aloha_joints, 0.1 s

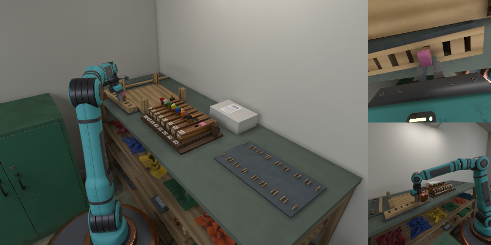R joints -65 9 94 -9 71 -119, 391 625 918, 18 2 -98, 12 -99 0, 16. Base. Camera -12 -847 1610, 45 73 -51, 85 -53 -1
[-1.134, 0.160, 1.640, -0.165, 1.246, -2.085, 0.14, 0.000, 0.000, 0.000]

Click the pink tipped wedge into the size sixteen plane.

[-1.147, 0.155, 1.679, -0.218, 1.187, -2.048, 0.00, 0.000, 0.000, 0.000]
